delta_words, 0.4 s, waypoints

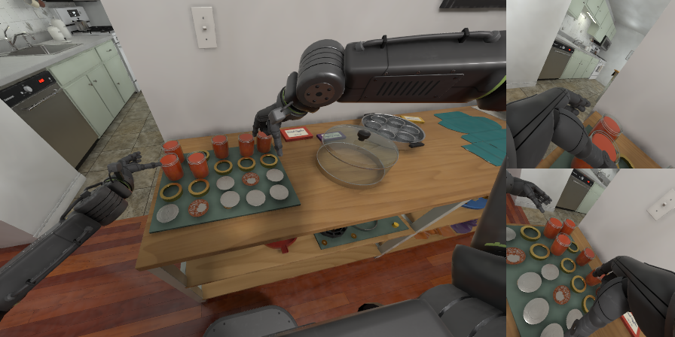R 34 257 351, 0 100 0, -59 0 80, 60, tips 13 -11 103, 13 89 104, 5 36 63, -9 34 55, -18 32 50. L -339 365 404, 45 29 84, 88 0 -47, 81, tips 13 10 103, 18 -89 104, 3 -90 105, -11 -90 102, -24 -88 86. Base. Head -11 45. Camera 1276, 0 71 71, 100 0 0

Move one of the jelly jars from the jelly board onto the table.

R right 0 tipaway 0 open 1t500500500i501500500m500500500r500500500l500500500 L left 5 down 61 near 6 ccw 1t500500500 B500500500
